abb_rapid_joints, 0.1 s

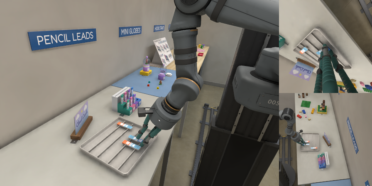R joints -3 104 65 129 7 -46 100, 163 -372 849, -3 -44 -90, 5 89 -44, 23. Torso joints 881. Base. Camera 639 -190 1293, -83 -36 -43, -43 90 5
MoveAbsJ [-3.5,103.7,65.0,128.5,7.4,-46.2,99.6], vmax, fine, tool0;
g_MoveTo 23.0;
Set_torso [881.4];
Set_base [0.0,0.0,0.0];

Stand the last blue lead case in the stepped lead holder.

MoveAbsJ [-3.2,103.5,64.4,128.7,7.6,-45.6,99.0], vmax, fine, tool0;
g_MoveTo 19.0;
